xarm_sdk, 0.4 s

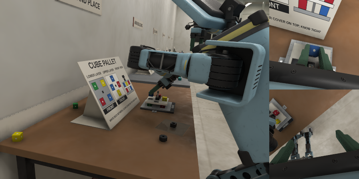R 393 -286 331, 0 0 -100, 0 -100 0, 110. L 502 -2 84, 62 29 -72, 43 -90 0, 24. Base. Camera -92 866 352, 62 -75 -24, -76 -65 5
right.set_servo_cartesian([392.7, -285.8, 330.9, -179.7, 0.0, 0.0])
right.set_gripper_position(850)
left.set_servo_cartesian([501.8, -2.4, 83.9, 179.8, -43.6, 25.6])
left.set_gripper_position(186)
base.move(0.0, 0.0, 0.0)

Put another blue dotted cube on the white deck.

right.set_servo_cartesian([392.6, -285.6, 331.1, -179.8, 0.0, 0.0])
left.set_servo_cartesian([503.2, -2.5, 66.3, 179.8, -43.6, 25.1])
left.set_gripper_position(0)
base.move(-0.2, 0.2, 0.0)
